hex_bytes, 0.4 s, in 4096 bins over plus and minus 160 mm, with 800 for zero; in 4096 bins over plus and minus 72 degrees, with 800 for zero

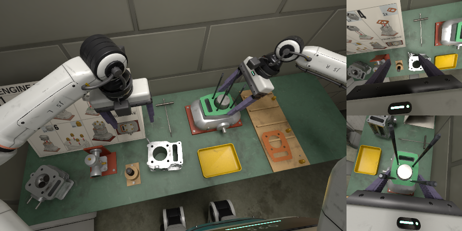R 213 581 352, -43 90 -10, -21 1 98, 97. L -116 488 222, 0 100 0, 98 0 20, 100. Base. Camera 708, 1 90 44, 100 -1 0

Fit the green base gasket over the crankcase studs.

7DD7FE83980080080040680080080080080080038C800800800
